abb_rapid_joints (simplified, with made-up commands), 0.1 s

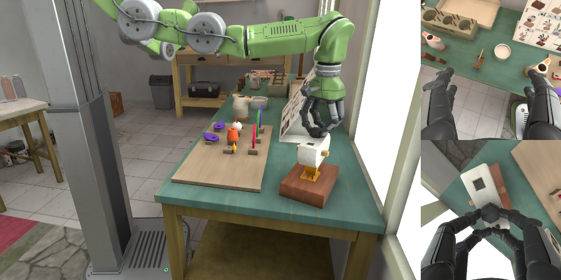R joints 8 46 19 30 39 -116 -95, 676 -276 183, 1 0 -100, -59 81 0, 23, tips 18 -20 145, 18 19 145, -18 5 141, -18 -5 140. L joints 62 -7 55 80 82 -135 95, 409 551 300, 57 2 -82, 4 -100 0, 126, tips 18 74 147, 18 -74 147, -18 -74 147, -18 74 147. Torso joints 792. Base. Camera 399 -1003 490, -4 91 -41, 100 2 -4
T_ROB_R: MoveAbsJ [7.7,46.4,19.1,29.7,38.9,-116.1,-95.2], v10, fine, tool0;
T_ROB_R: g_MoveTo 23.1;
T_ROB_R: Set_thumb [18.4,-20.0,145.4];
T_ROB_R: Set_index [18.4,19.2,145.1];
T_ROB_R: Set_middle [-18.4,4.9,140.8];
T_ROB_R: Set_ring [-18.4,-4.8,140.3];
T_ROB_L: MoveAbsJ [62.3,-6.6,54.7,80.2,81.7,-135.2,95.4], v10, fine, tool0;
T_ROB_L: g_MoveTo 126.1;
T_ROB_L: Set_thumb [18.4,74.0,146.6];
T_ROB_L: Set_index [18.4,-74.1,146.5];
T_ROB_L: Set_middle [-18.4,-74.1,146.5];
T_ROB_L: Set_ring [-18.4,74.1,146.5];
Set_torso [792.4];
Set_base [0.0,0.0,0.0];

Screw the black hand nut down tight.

T_ROB_R: MoveAbsJ [8.4,48.2,20.0,24.7,37.0,-112.9,-70.1], v200, fine, tool0;
T_ROB_R: g_MoveTo 8.4;
T_ROB_R: Set_thumb [18.4,10.1,130.4];
T_ROB_R: Set_index [18.4,-21.8,121.1];
T_ROB_R: Set_middle [-18.4,-19.1,124.8];
T_ROB_R: Set_ring [-18.4,19.2,125.3];
T_ROB_L: MoveAbsJ [62.3,-6.6,54.7,80.3,81.8,-135.2,95.4], v10, fine, tool0;
Set_base [-0.2,-0.1,0.0];
